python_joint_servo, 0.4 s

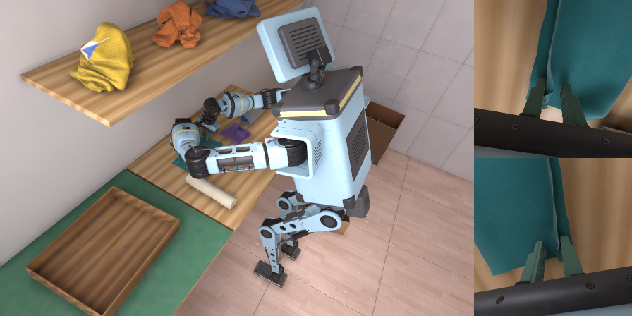R joints 86 -2 -67 62 -136 88 144, 579 30 22, 16 1 -99, 99 3 16, 23. L joints 98 35 -88 80 74 -77 -41, 576 225 19, 4 1 -100, -100 -4 -4, 24. Torso joints 398. Base. Camera -139 1115 1149, 31 -65 -69, -85 -51 10
right.servo_j([1.499, -0.035, -1.165, 1.080, -2.379, 1.539, 2.509])
right.gripper.move(0.023)
left.servo_j([1.714, 0.613, -1.533, 1.397, 1.292, -1.352, -0.722])
left.gripper.move(0.024)
torso.move(0.398)
base.move(0.000, 0.000, 0.000)

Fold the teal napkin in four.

right.servo_j([1.509, -0.039, -1.171, 1.062, -2.403, 1.503, 2.505])
right.gripper.move(0.032)
left.servo_j([1.717, 0.592, -1.528, 1.351, 1.281, -1.336, -0.746])
left.gripper.move(0.034)
